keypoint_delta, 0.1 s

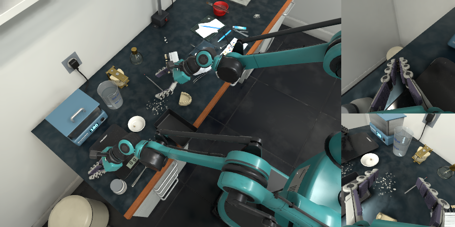R -87 762 534, -76 65 -2, -3 0 100, 102. L -354 864 171, -71 64 -28, -36 0 93, 9. Camera 887, -4 89 46, 100 4 0

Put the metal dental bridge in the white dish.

R500500500 L500500500502500496498500504
